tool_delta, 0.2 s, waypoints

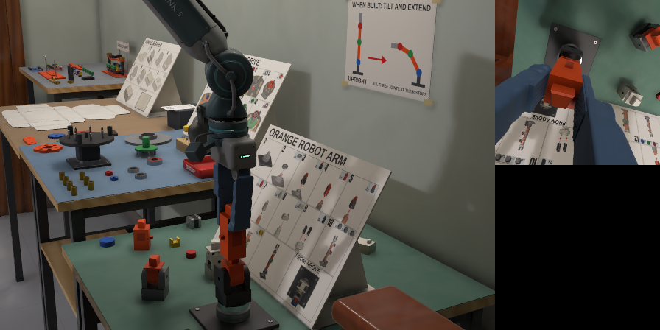R -32 382 1013, -1 100 1, -47 -1 89, 32. Base. Camera 567, 0 27 96, 100 0 0

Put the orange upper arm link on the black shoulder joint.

R500500509500500500468 B499500500
